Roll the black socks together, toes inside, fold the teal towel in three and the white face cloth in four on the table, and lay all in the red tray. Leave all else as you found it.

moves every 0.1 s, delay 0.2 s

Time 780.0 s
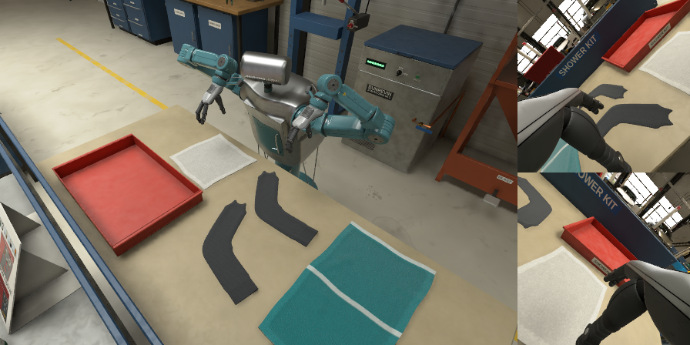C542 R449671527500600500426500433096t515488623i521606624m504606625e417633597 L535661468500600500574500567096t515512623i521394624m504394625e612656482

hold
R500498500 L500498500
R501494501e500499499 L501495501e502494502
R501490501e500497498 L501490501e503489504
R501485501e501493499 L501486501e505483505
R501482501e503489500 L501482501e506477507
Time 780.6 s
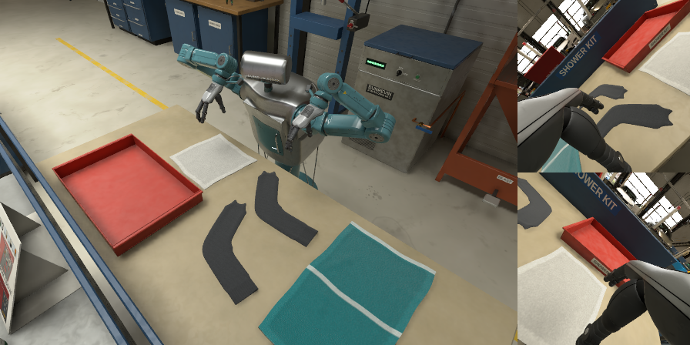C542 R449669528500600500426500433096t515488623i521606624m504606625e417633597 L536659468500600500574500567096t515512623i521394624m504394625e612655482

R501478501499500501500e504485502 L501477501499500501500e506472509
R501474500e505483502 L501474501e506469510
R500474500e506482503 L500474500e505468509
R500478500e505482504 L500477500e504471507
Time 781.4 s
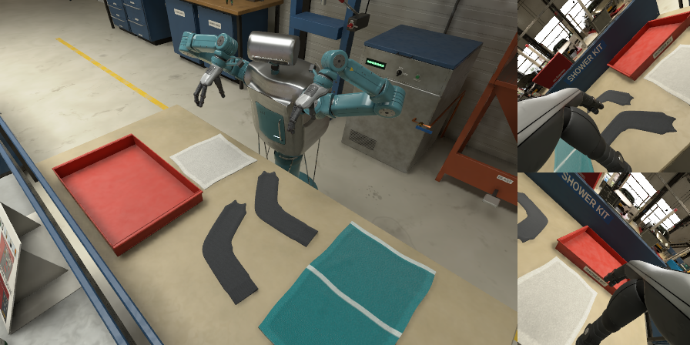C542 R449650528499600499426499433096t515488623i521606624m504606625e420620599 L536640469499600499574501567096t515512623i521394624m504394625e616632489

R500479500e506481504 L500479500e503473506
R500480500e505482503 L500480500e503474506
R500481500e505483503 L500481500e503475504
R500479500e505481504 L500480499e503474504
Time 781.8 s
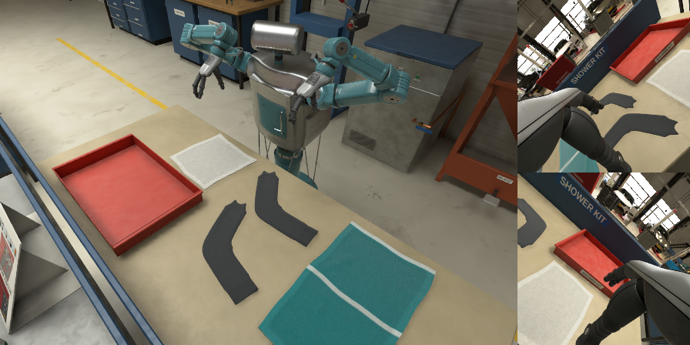C542 R449641528499600499426499433096t515488623i521606624m504606625e423612600 L536631469499600499574501567096t515512623i521394624m504394625e618620492

R500478500e506480504 L500478500e502472505
R500480500e505481503 L500479500e502473505
R499480500e505481503 L499480500e502474504
R499479499e505480503 L499479499e501474504
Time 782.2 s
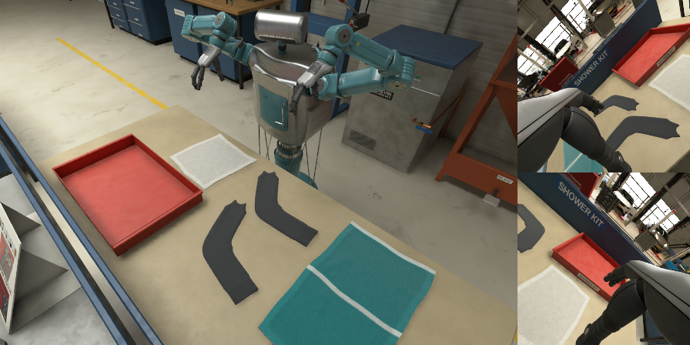C542 R449632528499600499426499433096t515488623i521606624m504606625e425604602 L536622469499600499574501567096t515512623i521394624m504394625e619608494

R499479499e505481503 L500479500e501474504
R500480500e505481503 L500480500500500500500e501475504
R500481500e504482503 L500481500e501476503
R500481500e504482502 L500480499e501475503
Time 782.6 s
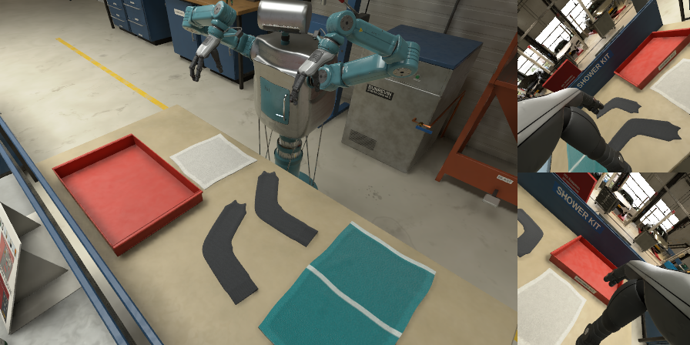C542 R449623528499600499426499433096t515488623i521606624m504606625e427596603 L536613469499600499574501567096t515512623i521394624m504394625e620597496

R500479499e505481502 L499479499e501474503
R500479499e505480502 L499479500e500475503
R499481500501500499500e504482502 L500481500e500476502
R499482500e503482502 L500482499e501476502
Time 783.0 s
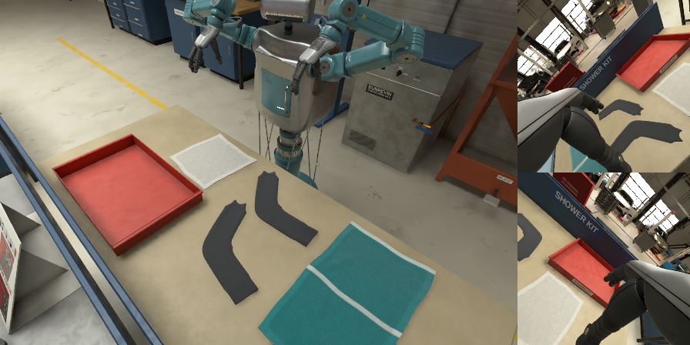C542 R449614528499600499426499433096t515488623i521606624m504606625e429588604 L536604468499600499574501567096t515512623i521394624m504394625e620586497

R500484499e503482502 L499484499501500500500e501477501
R500489499e502487501 L499488500e500483500
R499494499 L499494499e500491499
Le499497499
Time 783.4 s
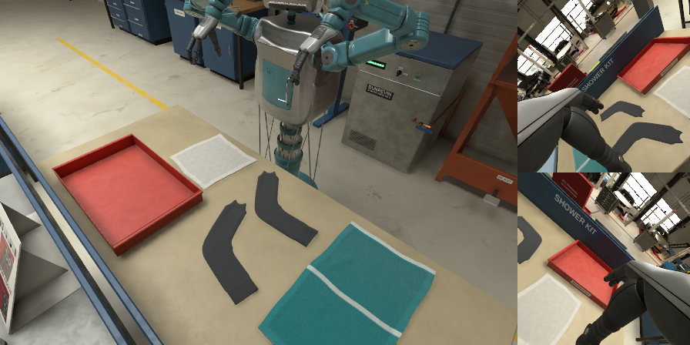C542 R449607528500600500426500433096t515488623i521606624m504606625e431580605 L536597468500600500574500567096t515512623i521394624m504394625e621575498

hold
hold
R500499501
hold
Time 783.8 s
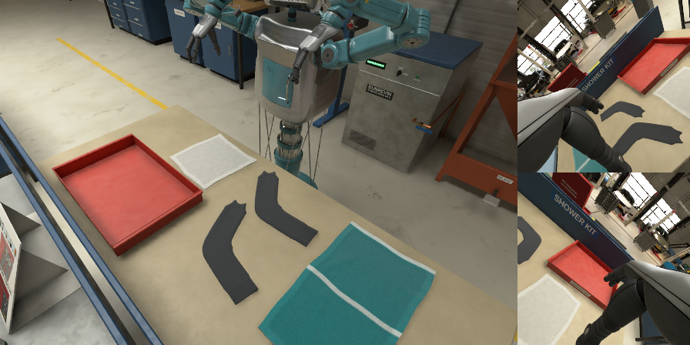C542 R449606527500600500426500433096t515488623i521606624m504606625e431578605 L535596468500600500574500567096t515512623i521394624m504394625e620573498

hold
B500504499
B500510497
B500517494
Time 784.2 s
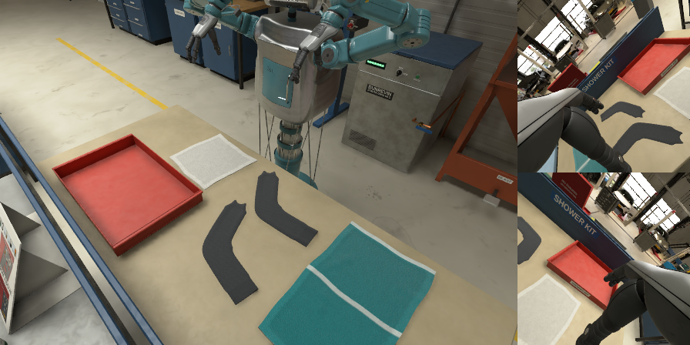C542 R448606528500600500426500433096t515488623i521606624m504606625e431578605 L535596468500600500574500567096t515512623i521394624m504394625e621573498

B500524492
B500530490
B500536488
B500541485
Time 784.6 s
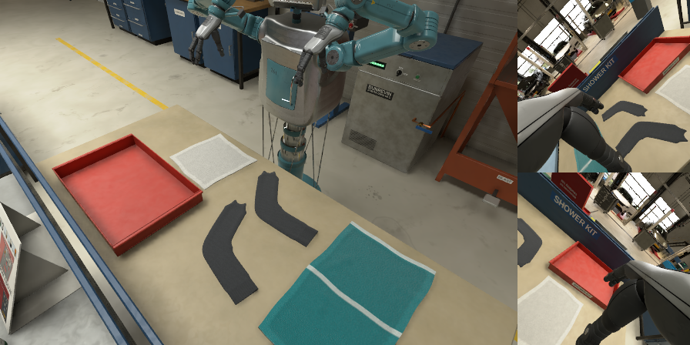C542 R453606523500600500424500435096t515488623i521606624m504606625e436578602 L538596462500600500576500565096t515512623i521394624m504394625e624573492

B500547484
B500552483
B500556481
B500559479
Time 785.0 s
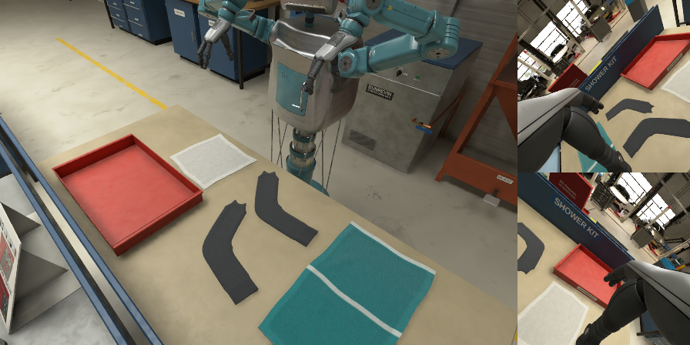C542 R462606513500600500421500438096t515488623i521606624m504606625e448578593 L545596448500600500579500562096t515512623i521394624m504394625e631573475

B500562478
B500565478
B501567477
B501569477
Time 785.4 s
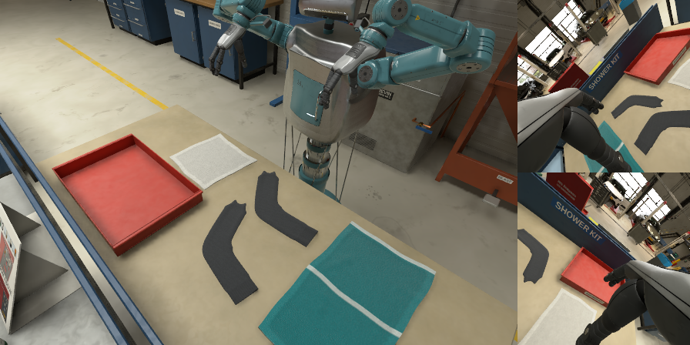C542 R475606498500600500417500444096t515488623i521606624m504606625e465578579 L553596427500600500583500556096t515512623i521394624m504394625e641573449

B501570476
B500570476
B500570476
B501569477
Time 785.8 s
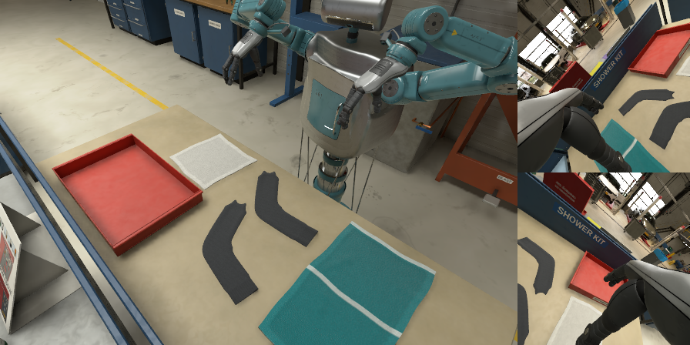C542 R488606479500600500413500450096t515488623i521606624m504606625e484578561 L561596403500600500586500550096t515512623i521394624m504394625e650573419

B501567477
B500564478
B500561479
B500558480
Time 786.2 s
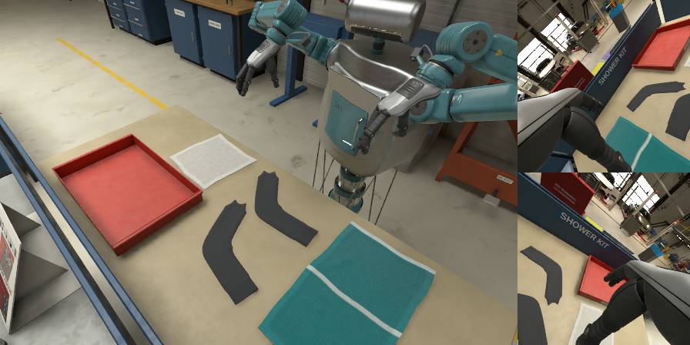C542 R500606460500600500410500456096t515488623i521606624m504606625e502578542 L567596379500600500590500544096t515512623i521394624m504394625e656573388

B500554481
B500550483
B500545485
B500539487
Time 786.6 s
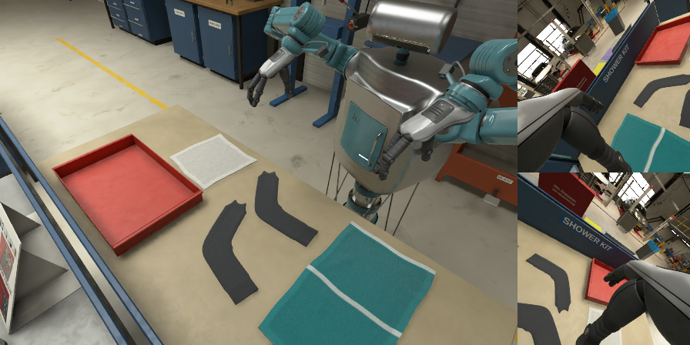C542 R509606444500600500408500462096t515488623i521606624m504606625e516578525 L570596358500600500592500538096t515512623i521394624m504394625e660573361

B500534488
B500528490
B500521493
B500515495
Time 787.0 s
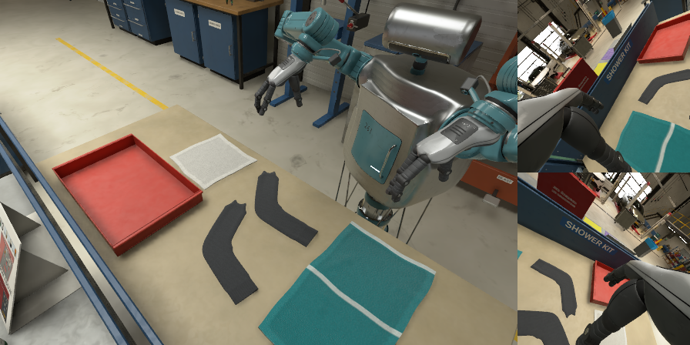C542 R513606434500600500406500465096t515488623i521606624m504606625e525578512 L572596346500600500594500535096t515512623i521394624m504394625e662573343

B500508497
hold
hold
hold
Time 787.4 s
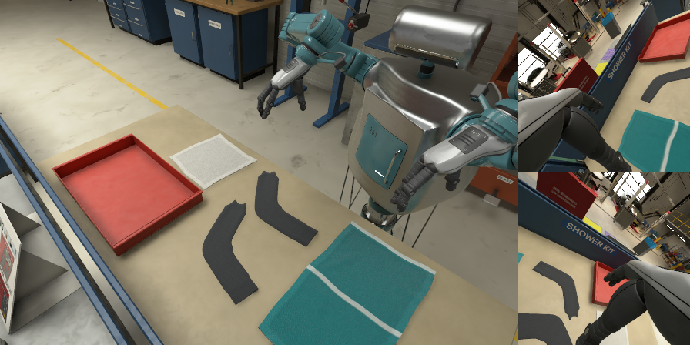C542 R515606429500600500406500467096t515488623i521606624m504606625e529578507 L572596340500600500594500533096t515512623i521394624m504394625e662573335

hold
hold
hold
R501502499499500498500
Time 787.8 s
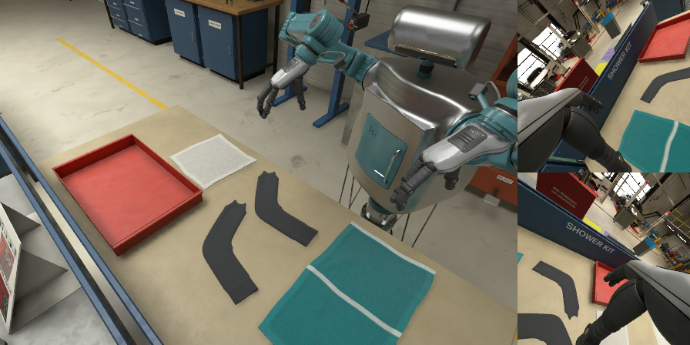C542 R515606429500600500406500467096t515488623i521606624m504606625e529578508 L572596341500600500594500533096t515512623i521394624m504394625e662573336

R505504496498500496500
R509507493496499492500e499502500
R513510489494499488500e499502501
R516512487492500484500e497506501
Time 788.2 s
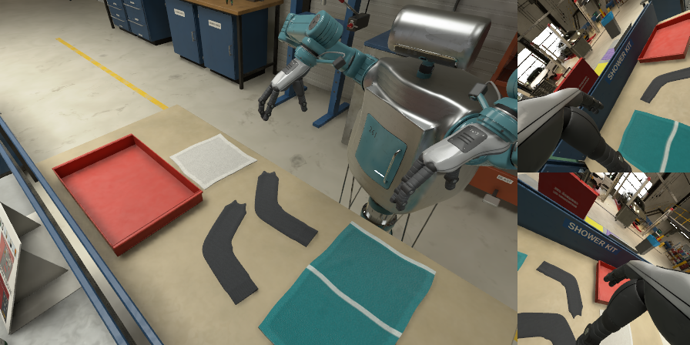C542 R517607428504600498406503467096t515488623i521606624m504606625e528579507 L572596341500600500594500533096t515512623i521394624m504394625e662573336

R522512484490500480500e496509501
R526511482488501475500e496509502
R530508480487503471500e495512502
R532502478486505467500e495512500
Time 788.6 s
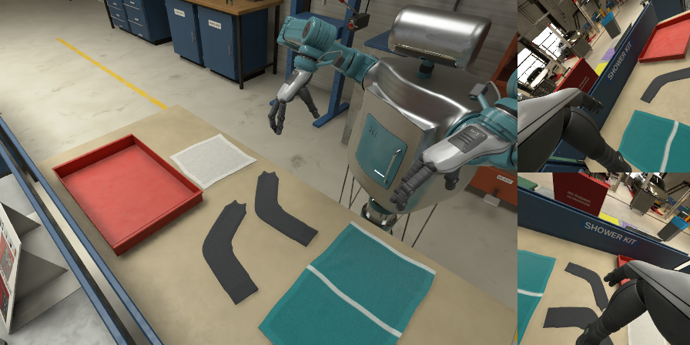C542 R526612421530594485409523465096t515488623i521606624m504606625e527581508 L572596341500600500594500533096t515512623i521394624m504394625e662573336

R533496477485508463500e494516502
R531489476485510459500e494517502
R527480476486512455500e495516503
R518471475487515451500e495518503
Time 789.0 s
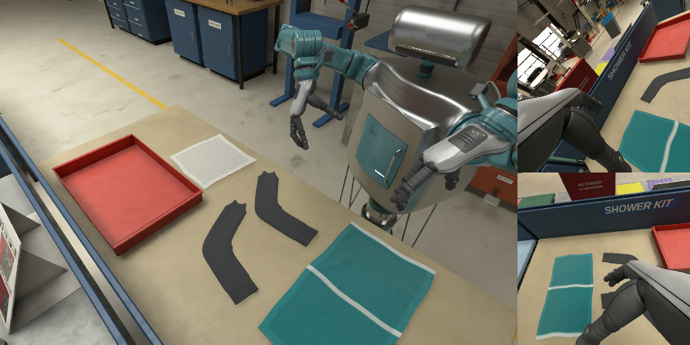C542 R541611411569562463428559464096t515488623i521606624m504606625e525586508 L572596341500600500594500533096t515512623i521394624m504394625e662573336

R507465476488518447500e494519504
R493461477489520444500e495521504
R476461479492522441500e496520505
R459463482493523438500e496522503
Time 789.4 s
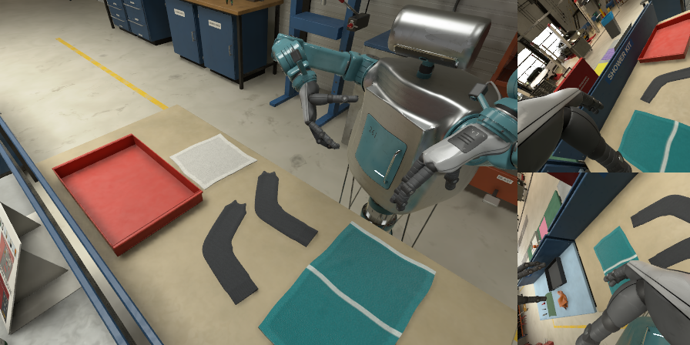C542 R548595399579494439476589461096t515488623i521606624m504606625e523593509 L572596341500600500594500533096t515512623i521394624m504394625e662573336

R443470487494524435500e496527504
R429481492494524432500e497530504
R418497499495524429500e498531503
R413517506496523428500e500535505
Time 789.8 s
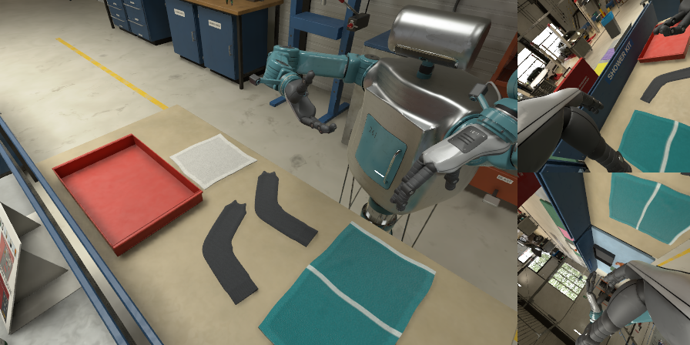C542 R526578391518437424543574449096t515488623i521606624m504606625e521603510 L572596341500600500594500533096t515512623i521394624m504394625e662573336

R415540512498522427500
R425561517500520428500
R440578520501519429500e504533504
R458589522503517431500e506534504
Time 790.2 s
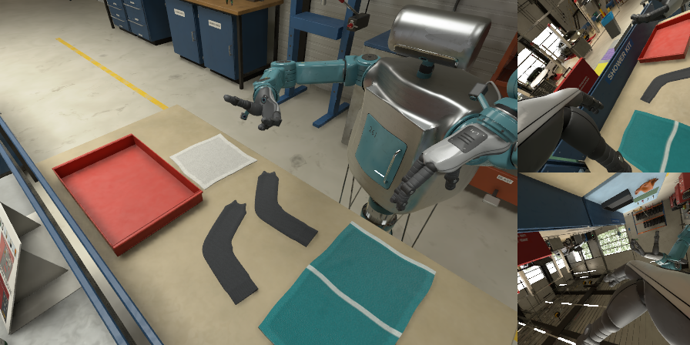C542 R486590395432465435567505426096t515488623i521606624m504606625e521616512 L572596341500600500594500533096t515512623i521394624m504394625e662573336

R476595524505516435500e507532504
R489592526507515440500e507527503
R498585528508515447500e507524502
R503575529510514456500e507520500
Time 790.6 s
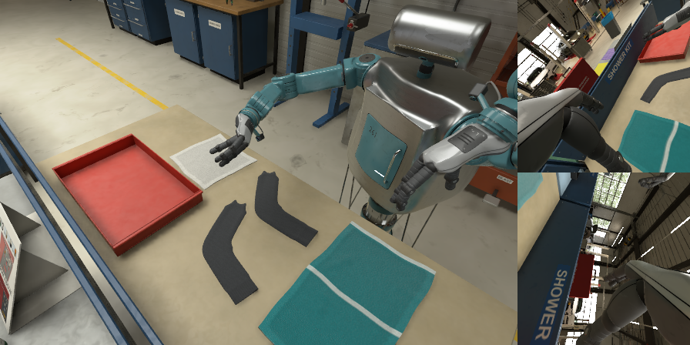C542 R470627404420538454532461413096t515488623i521606624m504606625e523630514 L572596341500600500594500533096t515512623i521394624m504394625e662573336

R504565529512512464500e506517499
R505555528512510470500e505514497
R507547527512509474500e505512497
R508538525511508478500e504509497
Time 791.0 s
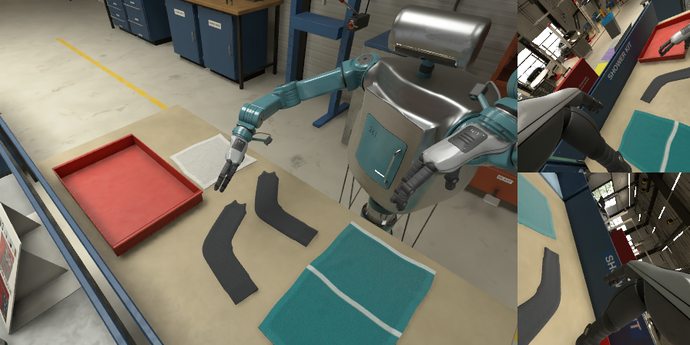C542 R472665419462590479483471406096t515488623i521606624m504606625e526639514 L572596341500600500594500533096t515512623i521394624m504394625e662573336

R508531522509506482500e504508498
R508525517507504486500e503507498
R507518512505503489500e502505498
R506512508504502493500e501503499
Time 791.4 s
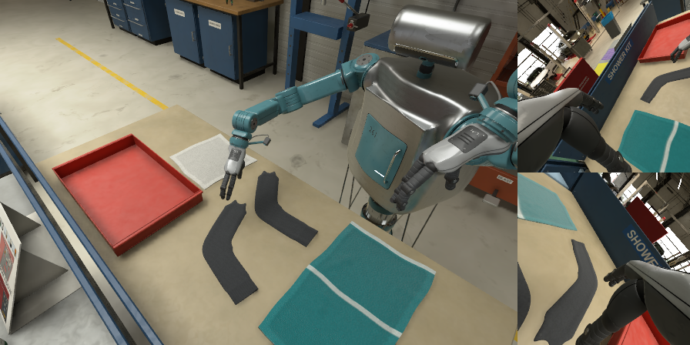C542 R477681430491599495467492406096t515488623i521606624m504606625e528644513 L572596341500600500594500533096t515512623i521394624m504394625e662573336

R503505505502501496500e501501499
hold
R500500500
hold
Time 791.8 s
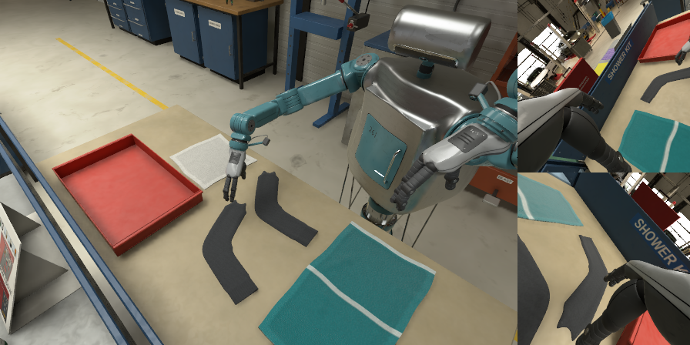C542 R479685433500600500465500406096t515488623i521606624m504606625e529646513 L572596341500600500594500533096t515512623i521394624m504394625e662573336

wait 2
L500500498
L499500494501499502500
L497501488501498503500
L496502483501498504500
